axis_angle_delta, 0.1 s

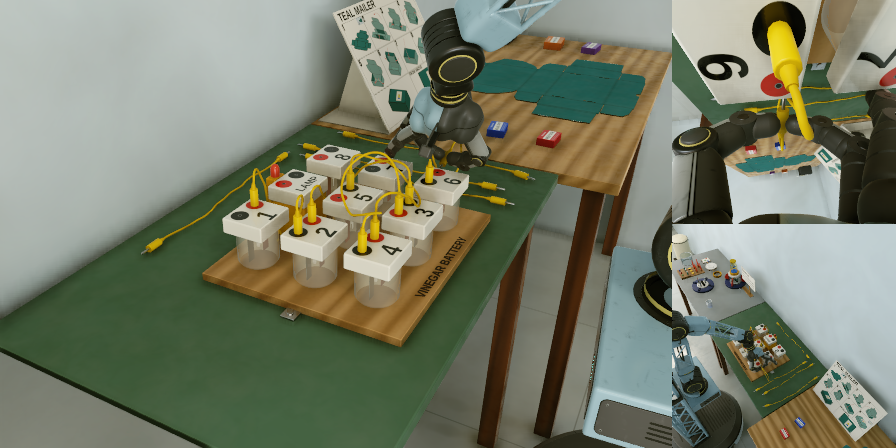R 478 -192 105, 11 -51 -85, 98 -8 18, 4, tips 0 -16 158, 30 97 176, 0 12 160, -30 95 176. Base. Camera 215 894 598, 35 -80 -50, -92 -40 0

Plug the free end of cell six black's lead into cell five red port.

position: 0.0 1.0 0.8; rotation: 0.33 0.27 0.90 0.2; gripper: 0.0; thumb: 0.0 0.7 -0.4; index: 0.0 0.0 0.0; middle: 0.0 -1.3 -0.7; ring: 0.0 0.0 0.0
base: 0.0 0.0 0.0
